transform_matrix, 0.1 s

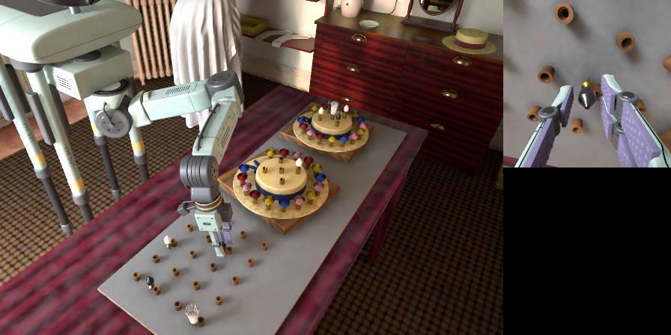R 733 -121 866, 16 7 -99, -39 92 0, 31. Base. Camera 1152 -604 1639, -44 64 -63, 82 57 1
matrix: -0.907 -0.391 0.155 0.733 -0.385 0.920 0.067 -0.121 -0.169 0.001 -0.986 0.866; gripper: 0.031
base: 0.000 0.000 0.000

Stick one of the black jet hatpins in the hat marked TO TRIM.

matrix: -0.907 -0.391 0.155 0.733 -0.385 0.920 0.066 -0.121 -0.168 0.001 -0.986 0.866; gripper: 0.014
